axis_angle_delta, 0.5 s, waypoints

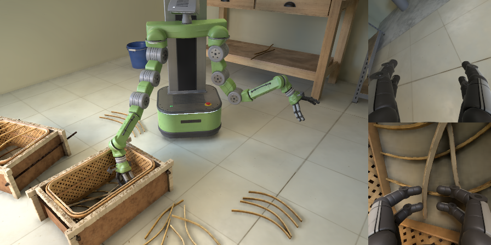R 659 -400 22, 36 13 -92, -70 -62 -36, 25, tips 19 -21 130, 18 20 131, -18 21 130, -18 -21 130. L 381 718 291, 38 66 -64, 47 -74 -48, 126, tips 18 74 147, 18 -74 147, -18 -74 147, -18 74 147. Camera 1859 -123 1130, -86 4 -51, 6 100 -3

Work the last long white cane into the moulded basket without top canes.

right position: 0.0 0.0 3.6; gripper: 2.6; thumb: 0.0 0.0 0.0; index: 0.0 0.1 0.0; middle: 0.0 0.1 0.0; ring: 0.0 -0.1 0.0
left position: 0.0 0.0 0.0; ring: 0.0 0.0 0.0
